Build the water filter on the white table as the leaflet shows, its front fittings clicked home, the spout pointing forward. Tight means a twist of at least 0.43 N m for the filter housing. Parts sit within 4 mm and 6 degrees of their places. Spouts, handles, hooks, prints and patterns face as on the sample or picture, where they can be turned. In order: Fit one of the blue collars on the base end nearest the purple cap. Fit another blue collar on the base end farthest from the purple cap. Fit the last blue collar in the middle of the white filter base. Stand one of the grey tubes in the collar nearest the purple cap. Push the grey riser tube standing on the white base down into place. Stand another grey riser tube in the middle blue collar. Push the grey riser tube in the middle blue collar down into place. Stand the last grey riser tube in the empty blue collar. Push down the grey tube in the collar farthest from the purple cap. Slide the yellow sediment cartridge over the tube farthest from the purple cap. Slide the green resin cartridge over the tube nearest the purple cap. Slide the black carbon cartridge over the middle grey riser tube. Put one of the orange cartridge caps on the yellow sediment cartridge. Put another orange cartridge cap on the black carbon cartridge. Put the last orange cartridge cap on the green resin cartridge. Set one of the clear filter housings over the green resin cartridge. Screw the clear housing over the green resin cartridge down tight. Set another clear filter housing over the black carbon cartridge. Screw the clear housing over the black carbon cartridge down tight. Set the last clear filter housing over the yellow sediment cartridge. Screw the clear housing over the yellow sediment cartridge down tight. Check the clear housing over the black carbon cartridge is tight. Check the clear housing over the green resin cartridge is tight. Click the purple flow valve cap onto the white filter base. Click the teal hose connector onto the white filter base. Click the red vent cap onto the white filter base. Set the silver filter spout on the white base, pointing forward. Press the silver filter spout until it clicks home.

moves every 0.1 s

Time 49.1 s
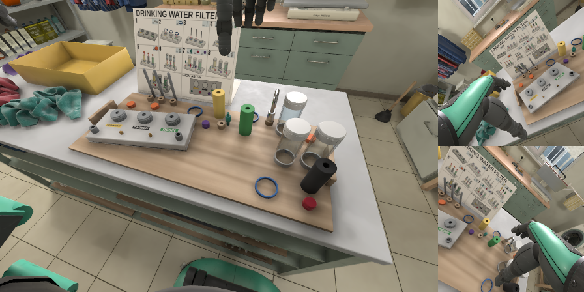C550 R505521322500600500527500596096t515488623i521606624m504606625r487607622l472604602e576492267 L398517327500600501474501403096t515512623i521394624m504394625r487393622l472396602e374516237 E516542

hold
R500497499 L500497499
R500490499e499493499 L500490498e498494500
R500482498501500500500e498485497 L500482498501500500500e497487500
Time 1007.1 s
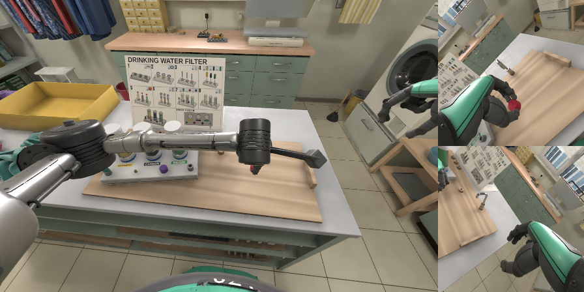C547 R607568326500600500461500592044t515517624i524576625m507576626r490540566l479539560e627533223 L522596322500600501470501405020t515472624i524438625m507436625r490457556l478458551e432561304 E507545

L450479514500496500500
L450479513500495501500e456485490
L450480511500495501500e456483487
L450480511500495501500
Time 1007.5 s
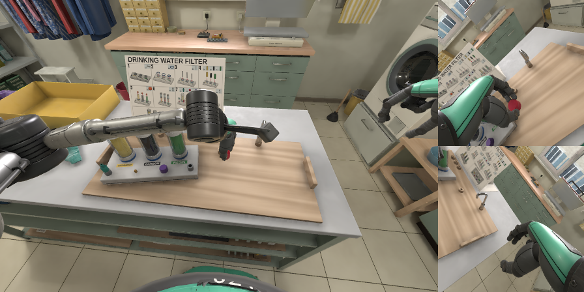C547 R607568326500600500461500592044t515517624i524576625m507576626r490540566l479539560e628533223 L500587327500600501477501403020t515472624i524438625m507436625r490457556l478458551e412555299 E507545

L449481510499495501500
L449481510499496501500
L448483509500496500500
L448486508500495500500
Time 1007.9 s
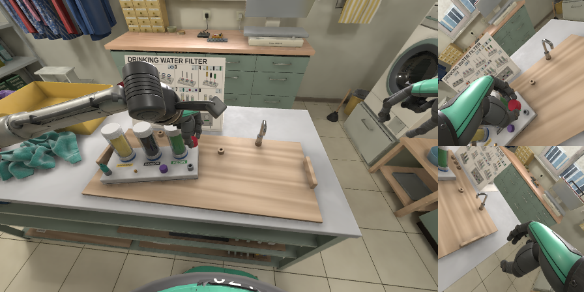C547 R607568326500600500461500592044t515517624i524576625m507576626r490540566l479539560e628533223 L477579331500600501483501401020t515472624i524438625m507436625r490457556l478458551e393549288 E507545

L447489507500495501500
L447492506500495501500
L446496505500496500500
L446501505500496500500
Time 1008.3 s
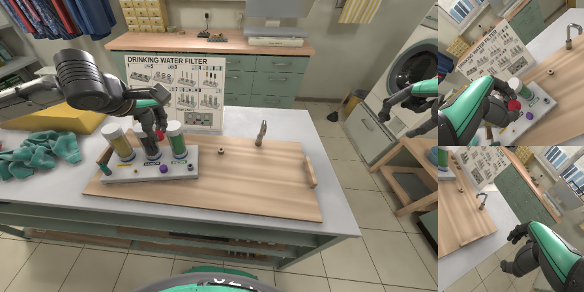C547 R607568326500600500461500592044t515517624i524576625m507576626r490540566l479539560e628533223 L454577333500600501490501401020t515472624i524438625m507436625r490457556l478458551e379541269 E507545

L447509504500495500500
L450517503499495500500
L455527502499495500500
L461536501500495500500
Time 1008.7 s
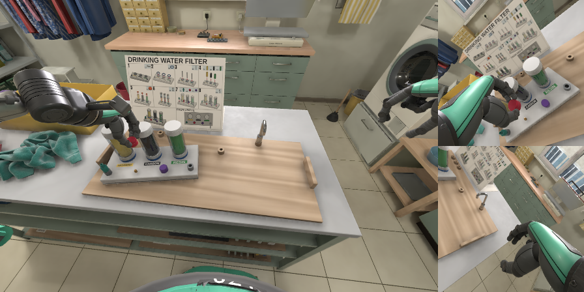C547 R607568326500600500461500592044t515517624i524576625m507576626r490540566l479539560e628533223 L433586335500600500497500400020t515472624i524438625m507436625r490457556l478458551e372533250 E507545

L470543501501495500500
L478547500500496500500
L486546500500496500500
L493541500500496500500
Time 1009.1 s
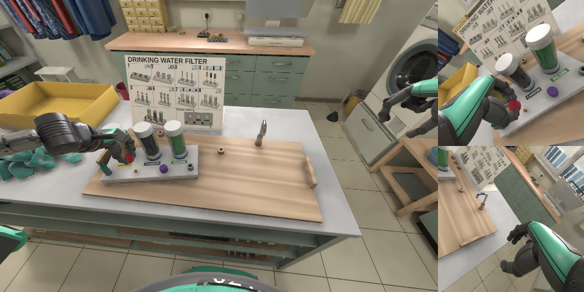C547 R607568326500600500461500592044t515517624i524576625m507576626r490540566l479539560e628533223 L424606335500600500504500400020t515472624i524438625m507436625r490457556l478458551e372531247 E507545

L497535500500497500500
L499528500501498500500
L499516500
L500505500500499500500
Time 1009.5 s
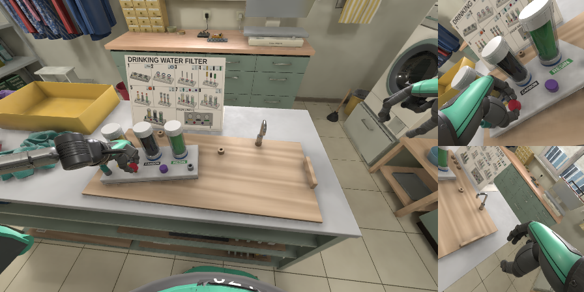C547 R607568326500600500461500592044t515517624i524576625m507576626r490540566l479539560e628533223 L423616335500600501506501400020t515472624i524438625m507436625r490457556l478458551e372535250 E507545

hold
hold
L500503500
L499506499
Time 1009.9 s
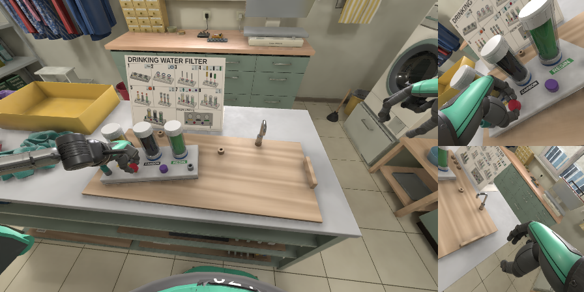C547 R607568326500600500461500592044t515517624i524576625m507576626r490540566l479539560e628533223 L423617335500600501507501400020t515472624i524438625m507436625r490457556l478458551e372535250 E507545

L499507499
L500506500
L500504500
hold
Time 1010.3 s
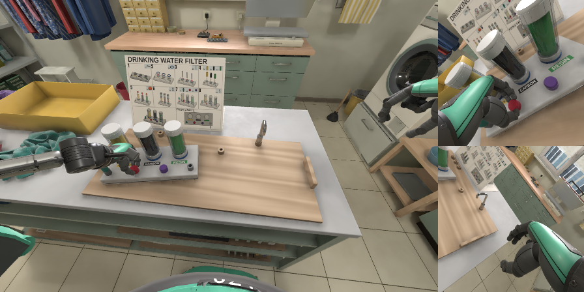C547 R607568326500600500461500592044t515517624i524576625m507576626r490540566l479539560e628533223 L423619334500600501507501400020t515472624i524438625m507436625r490457556l478458551e372536251 E507545

hold
hold
L500504500t503475491i498511496m499513494
L500508500t504467486i497516494m499517491
L499509499t504466486
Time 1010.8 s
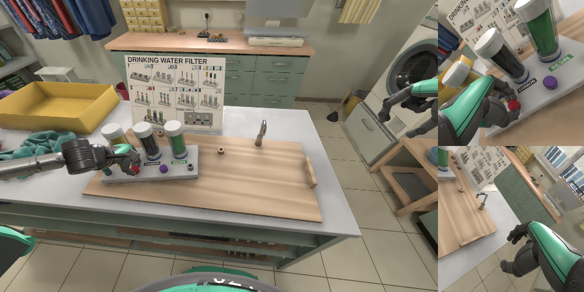C547 R607568326500600500461500592044t515517624i524576625m507576626r490540566l479539560e627533223 L423620335500600501507501400019t516472624i524439625m506437624r490457556l478458551e373537252 E507545

L498511498t504466485i497517494m499517492
L497515498
L497517498t503466486m499516494
L497516498
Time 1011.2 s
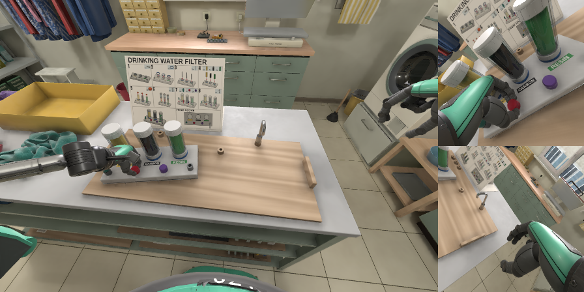C547 R607568326500600501461499592044t515517624i524576625m507576626r490540566l479539560e627533224 L423621335500600502506502400018t516471623i524439625m506437623r490457556l478458551e372537253 E507545

hold
hold
R486502511500495500500t500505500i500496500m500494499 L497512499t501482494i498509497m499508497
R474504519500489500500 L498507499t500499500i500501500m500501500
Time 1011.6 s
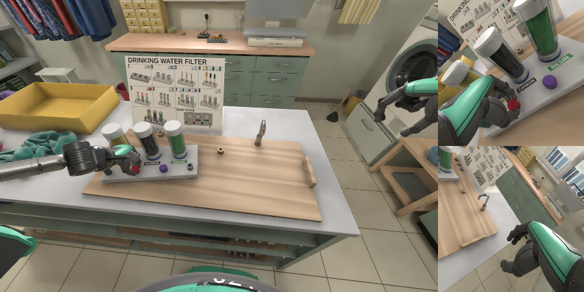C547 R603568329499600501456499590040t515519624i524574625m507573625r490540566l479539560e627533225 L423621335500600502506502400019t516472623i524438625m506436624r490457556l478458551e372537253 E507545

R465506526499485499500i500496500m500495500 L498504500t500501500i500499500m500499500
R461507528499484499500t500504500i500496500m500496500 L499500500t500502500i500499500m501499500
R459508528500483500500t500504500i500496500m500497500 Lt500501500i500498500m500498500
R460508527500483500500t500504500i500496500 L499500499t500502500i500497500m500497500
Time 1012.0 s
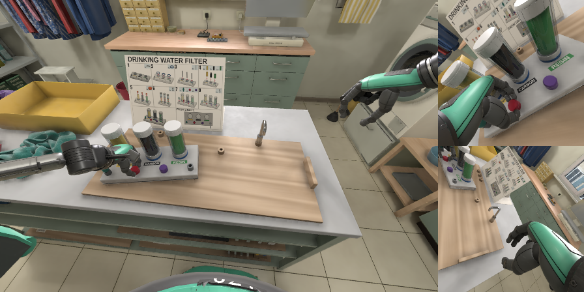C547 R587572340500600499435500576030t515524624i524569625m506568625r490540566l479539560e625536241 L423621334500600501507501400024t516474624i524436625m506435624r490457556l478458551e373537251 E507545

R460508526500483500500t500502500i500499500 Lt499505500i500491500m500492501r500502503l500501503
R460508527500482500500t501511497i499496499m500494498r500500498l500500499e482504543 Li499490500r500501503
R460508528500482500500t500502500i500499500m500499500r500500501l500499500e479502541 Lt499503500i499493500m500496501r500502507l501502506
R460508527500483500500t501509498i500495499m500496499r500500499l500500499 L500498500i500498500r500500504l500501503
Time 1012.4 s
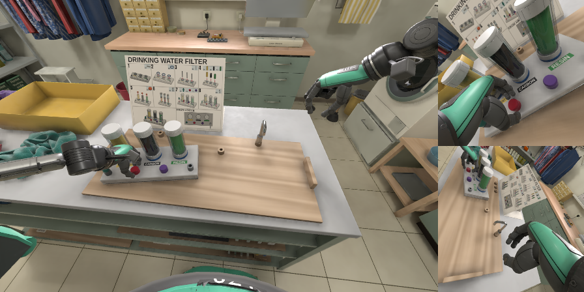C547 R570575351500600499417501556021t516530623i523566625m506565624r490540566l479539559e618539260 L423621334500600501507501400037t516479624i523427625m507428625r490459561l478460555e373537251 E507545

R461509527500483500500t499496502i501501501m500503502r500500501l500500501 L500488500i500501500r500501503l500500503
R461510526501483500500m500502501 L500475500500501500500t500502500i500499500m500498500r500500502l500500502
R461511526501483499500 L500465500500504501500r500500502
R462513526501483499500i500501500 L500458500500508500500r500500502e497487484
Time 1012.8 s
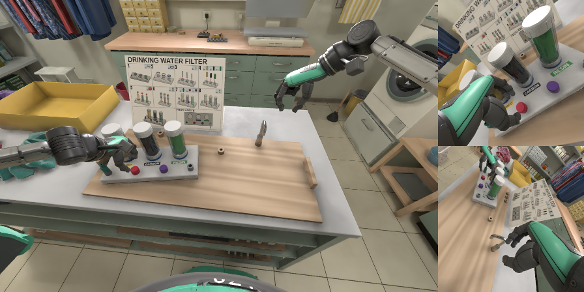C547 R553580363501600499406501533025t515527625i524567625m507567625r490540566l478539560e603541278 L423609334499600501503501400039t515480624i523426625m507426625r490459564l478460558e372533248 E507545

R466515524500484500500t500499500 L499453501500510500500r500500502l501500501
R470517520500486500500 L496451502500511500500
R479517514501489500500 L489453504499512500500r500501501
R489515508501493499500 L482455507500511500500r500501501l500501501
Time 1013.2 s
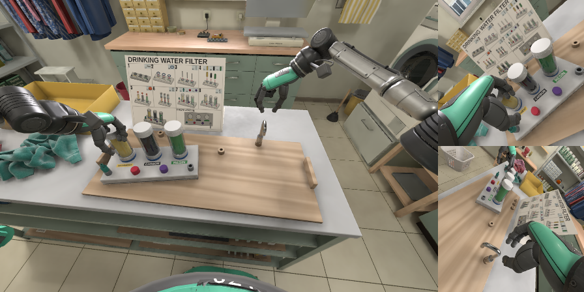C547 R542587371501600499401501514026t515527625i524567625m507567625r490540566l478539560e584542290 L420588336499600501486500401040t515481624i523426625m507426625r490459566l479460559e372528241 E507545

R496509503500496499500 L474461511500511500500
R499503500500499500500 L466468514499511500500
L460476517499511499500
L457482519500512499500
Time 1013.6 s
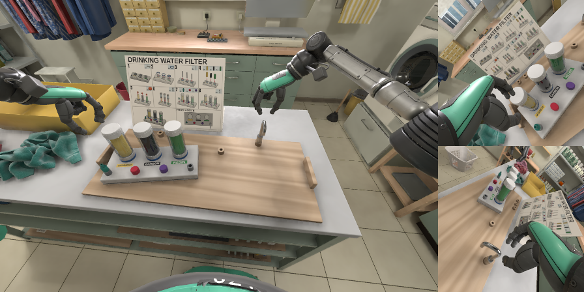C547 R541589371501600499401501512026t515526625i524567625m507567625r490540566l478539560e580543291 L404575342500600500470500405040t515481624i523426625m507426625r490460566l478461560e372526239 E507545

L455485520500512500500
L455486520500511501500
L455486519500511501500
L454486519500511501500
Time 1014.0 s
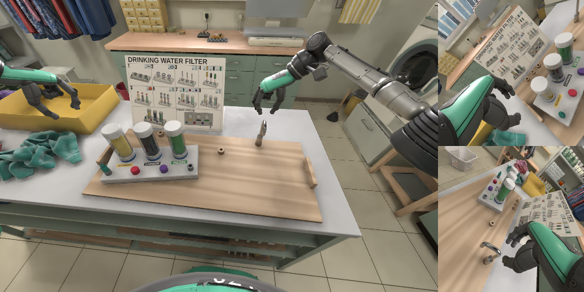C547 R541589371501600499401501512026t515526625i524567625m507567625r490540566l478539560e581543291 L385569350500600500454500411040t515481624i523426625m507426625r490460566l478461560e372530246 E507545

L453487520500511501500
L454488520501511501500
L457493518501509501500
L462499516500506501500
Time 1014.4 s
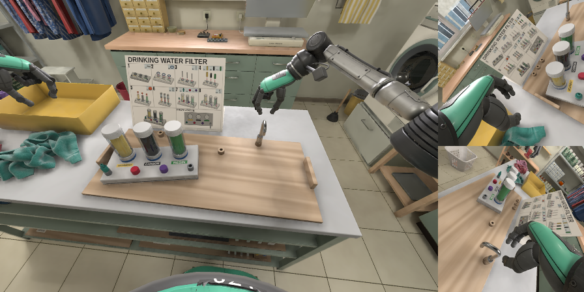C547 R541589371501600499401501512026t515526625i524567625m507567625r490540566l478539560e581543291 L366565358501600501442501419040t515481624i523426625m507426625r490460566l478461560e376536262 E507545

L477509510499503501500
L491515503
L496511500500500501500
hold
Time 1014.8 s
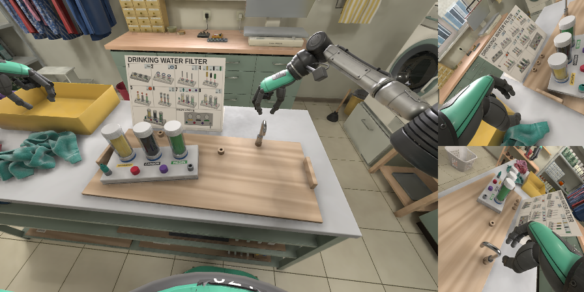C547 R541589371501600499401501512026t515526625i524567625m507567625r490540566l478539560e581543291 L362570360501600500440500420040t515481624i523426625m507426625r490460566l478461560e379538269 E507545

hold
L500500500
hold
hold
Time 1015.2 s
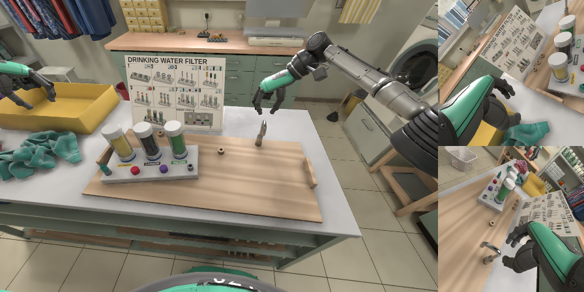C547 R541589371501600499401501512026t515526625i524567625m507567625r490540566l478539560e581543291 L362570360500600500440500420040t515481624i523426625m507426625r490460566l478461560e379538269 E507545

R501506501
R502514502
R501517501
R501516501
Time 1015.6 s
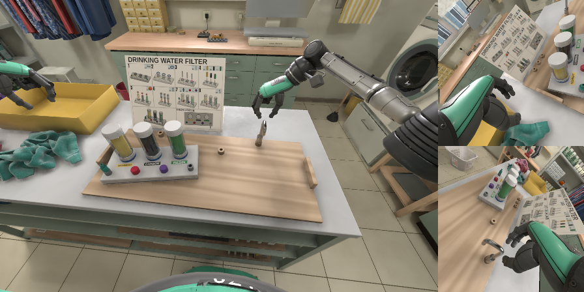C547 R542594372501600499401501512026t515526625i524567625m507567625r490540566l478539560e579544291 L362570360500600500440500420040t515481624i523426625m507426625r490460566l478461560e379538269 E507545

R501516500
R500516500
R500515500
R500513500
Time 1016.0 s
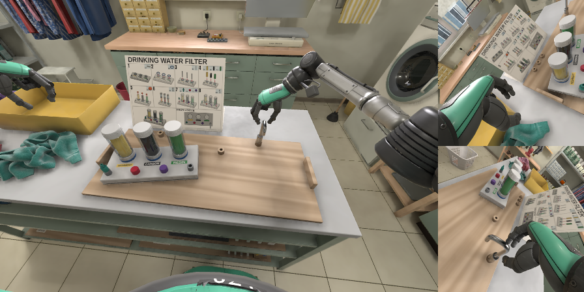C547 R542601372501600499401501512026t515526625i524567625m507567625r490540566l478539560e578547292 L362570360500600500440500420040t515481624i523426625m507426625r490460566l478461560e378538269 E507545

R500508500
hold
hold
Rt500504500i500498500m500497500
Rt500507500i500495500m500495500
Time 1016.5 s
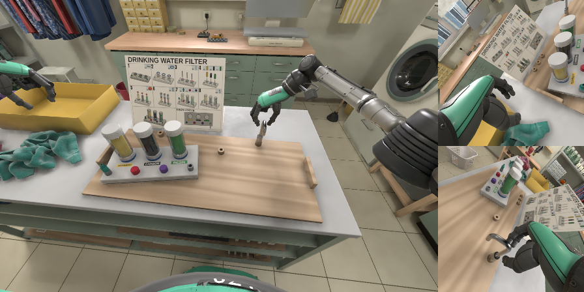C547 R542603372501600499401501512025t515527625i524567625m507567625r490540566l478539560e577548292 L362570360500600500440500420040t515481624i523426625m507426625r490460566l478461560e378538269 E507545

Rm500495500
Rt500506500i500495500m500495500
Rt500506500i500495500m500495500
Rt500506500i500495500m500495500
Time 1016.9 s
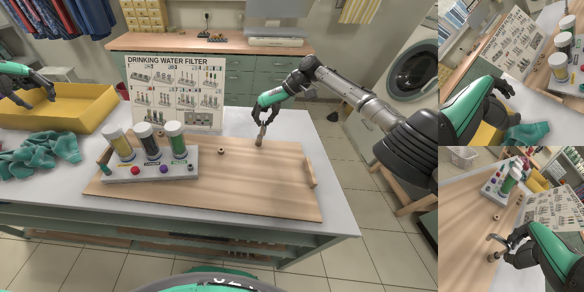C547 R542603372501600499401501512011t515535625i524561625m507560625r490540566l478539560e577548291 L362570360500600500440500420040t515481624i523426625m507426625r490460566l478461560e378538269 E507545

Rt500506500i500495500m500495500
Rt500501499i500495500m500495500
Rt501504499i499499500m500499500
Rt501509497i499498499m500498498r500500499l500500499
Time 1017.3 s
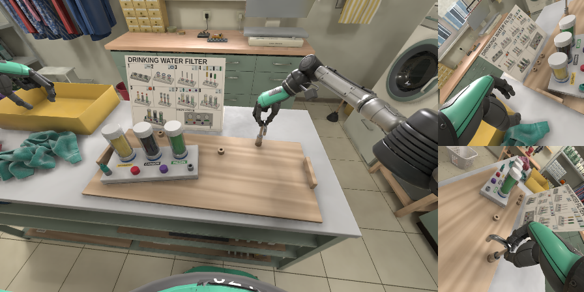C547 R542602372501600499401501512005t515536625i524557626m507556626r490540566l478539560e577548292 L362570360500600500440500420040t515481624i523426625m507426625r490460566l478461560e379538269 E507545

Rt502515495i499497498m499497497r500500497l501500497
Rt501513496i499495498
R500498500m499495498r500500497
R500490499t502510497m500495498r500500497l501500497e504493500
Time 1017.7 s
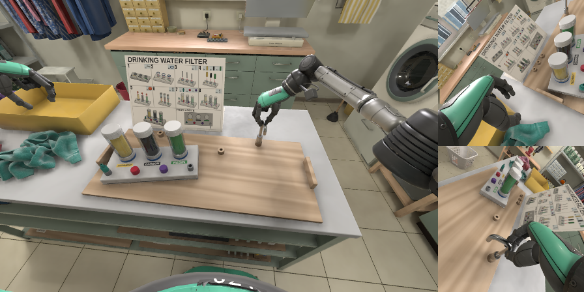C547 R542603372501600499401501512003t514539624i524558626m506557625r490540563l479539557e577548291 L362570360500600500440500420040t515481624i523426625m507426625r490460566l478461560e378538269 E507545

R500482499
R500479500i499494498r500500497
R500480499r500500497l500500498
R500487499
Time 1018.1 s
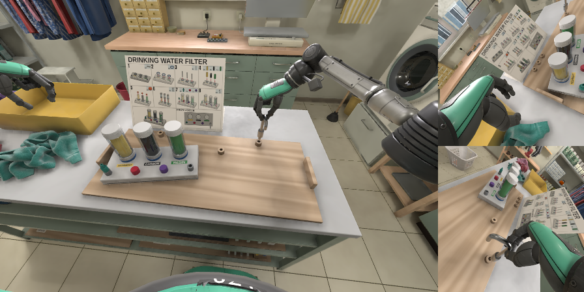C547 R542595372501600499401501512003t515539624i524558626m506557625r490540560l479539554e579545292 L362570360500600500440500420040t515481624i523426625m507426625r490460566l478461560e378538269 E507545

Rt501510497r500501497l500500498
hold
hold
R488491494500499500500r499501499l500501499
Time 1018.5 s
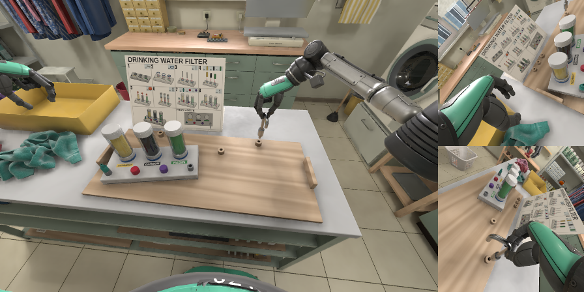C547 R542594372501600499401501512003t514539625i524558626m506557625r490541557l479539552e580544291 L362570360500600500440500420040t515481624i523426625m507426625r490460566l478461560e378538269 E507545

R475484486500498500500
R464483480501497500500
R457487475500497500500r500502499l500501499e508498497
R454490474500497500500e503497500
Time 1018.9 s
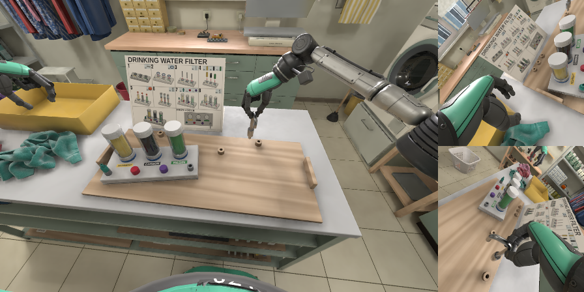C547 R527588364502600499400502508003t514539625i524558626m506557625r490542556l478541552e584544290 L362570360500600500440500420040t515481624i523426625m507426625r490460566l478461560e378538269 E507545

R454492474500497500500e499498501
R453493474500496500500
R453493474500496501500
R453494474500497501500
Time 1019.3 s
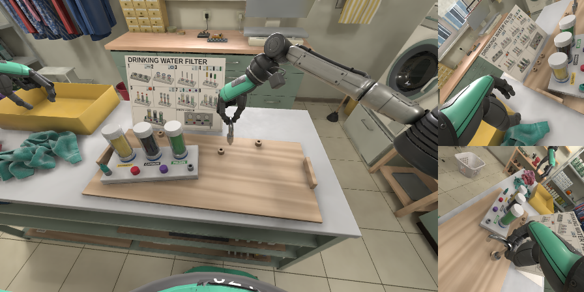C547 R507585353502600500400502503003t514539625i524558626m506557625r490543556l478541551e582543291 L362570360500600500440500420040t515481624i523426625m507426625r490460566l478461560e378538269 E507545

R454495474500497500500
R453496474500497500500e482497507
R453498474499497501500e480496507
R457502476499497501500
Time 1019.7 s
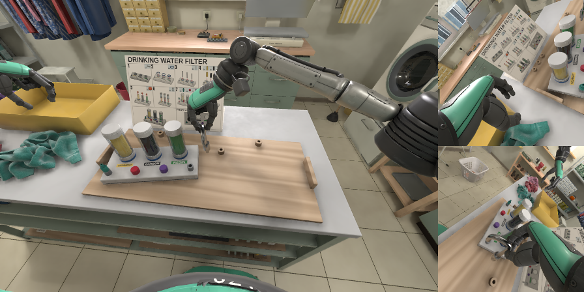C547 R487583342502600500400502499003t514539625i524558626m506557625r490543556l478541551e574542294 L362570360500600500440500420040t515481624i523426625m507426625r490460566l478461560e379538269 E507545

R462506479500497500500
R473510485500498500500
R483512490500498501500
R493508496
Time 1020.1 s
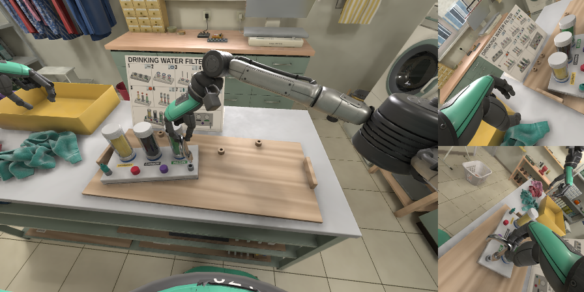C547 R474588335502600499400502495003t514539625i524558626m506557625r490543556l478541551e567544295 L362570360500600500440500420040t515481624i523426625m507426625r490460566l478461560e379538269 E507545

hold
R501500500
hold
hold
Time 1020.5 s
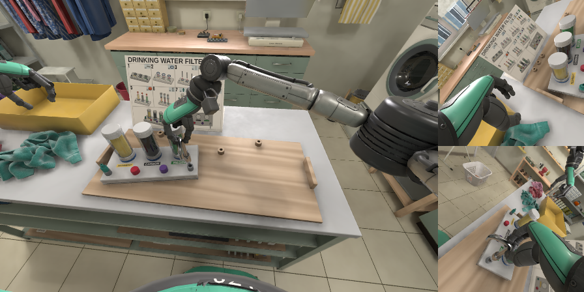C547 R473588335501600500400501495003t514539625i524558626m506557625r490543556l478541551e567545295 L362570360500600500440500420040t515481624i523426625m507426625r490460566l478461560e378538269 E507545

R501502499
R502504499
R502505499
R501505499
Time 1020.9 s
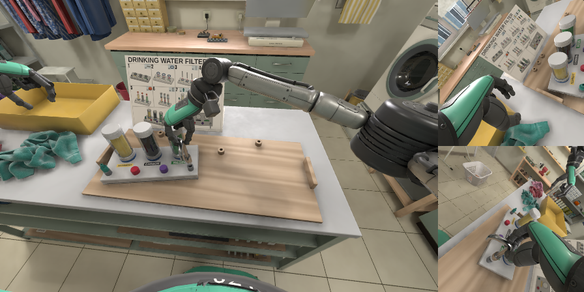C547 R474590335501600500400501495003t514539625i524558626m506557625r490543556l478541551e568546295 L362570360500600500440500420040t515481624i523426625m507426625r490460566l478461560e379538269 E507545

R500505499
R500504500
R500502500
hold
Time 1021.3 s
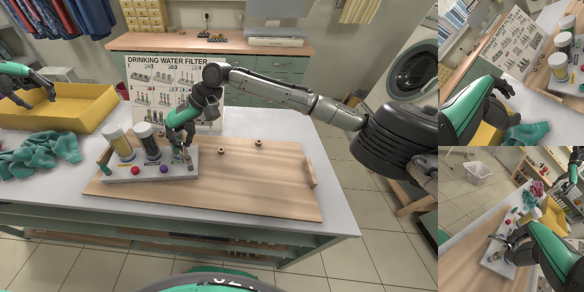C547 R474592335502600500400502495003t514539625i524558626m506557625r490543556l478541551e568547294 L362570360500600500440500420040t515481624i523426625m507426625r490460566l478461560e379538269 E507545

hold
R501502500500502500500
R502506501500504500500t502510497i498493497l500501500
R503507502500504500500
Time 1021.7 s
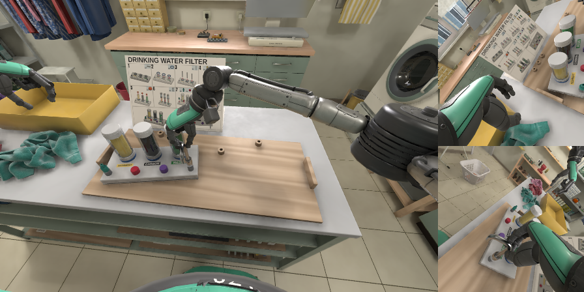C547 R475594335502600500400502498003t514539625i524557625m506557625r490543556l478542551e568547294 L362570360500600500440500420040t515481624i523426625m507426625r490460566l478461560e379538269 E507545

R503507503500504500500t501507498i499495498m500497499
Rt500503499i500499500m500499500l500499500
Rt500500499i500501500m500501500
Rt500499500i500502500m500502500
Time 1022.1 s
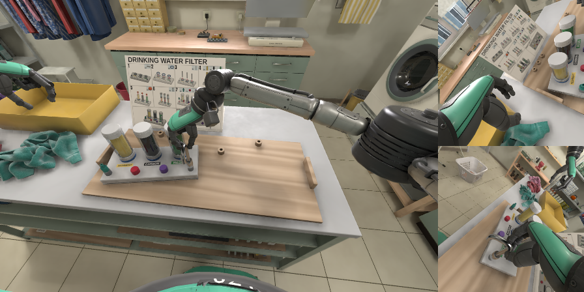C547 R475595336501600499400501501006t514538625i524559625m506558625r490543556l478541551e569548294 L362570360500600500440500420040t515481624i523426625m507426625r490460566l478461560e378538269 E507545

Rt500498500i500502500m500502500
Rt500498500i500503500m500503500
Rt500493500i500506500m500506500r500499501l501500501
Rt501490500i500508500m500509500r500499502l501498503
